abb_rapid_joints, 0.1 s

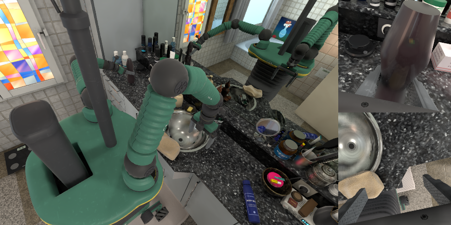R joints -5 12 -5 122 1 46 -1, 407 -191 1063, 0 0 -100, 0 -100 0, 110. L joints 88 83 47 62 22 31 -103, 518 697 929, 85 0 -53, 0 -100 0, 48. Torso joints 716. Base. Camera -69 -439 1743, 49 50 -72, 77 -63 9
T_ROB_R: MoveAbsJ [-5.0,11.6,-4.9,122.2,1.5,46.2,-0.9], vmax, fine, tool0;
T_ROB_R: g_MoveTo 110.0;
T_ROB_L: MoveAbsJ [87.5,83.5,46.7,62.3,22.3,30.8,-103.0], vmax, fine, tool0;
T_ROB_L: g_MoveTo 48.2;
Set_torso [716.2];
Set_base [0.0,0.0,0.0];

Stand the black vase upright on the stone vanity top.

T_ROB_R: MoveAbsJ [-5.0,11.6,-5.0,122.3,1.5,46.2,-0.9], vmax, fine, tool0;
T_ROB_L: MoveAbsJ [87.5,84.3,46.8,61.7,22.2,30.9,-103.5], vmax, fine, tool0;
T_ROB_L: g_MoveTo 38.6;
Set_base [0.1,0.0,0.0];
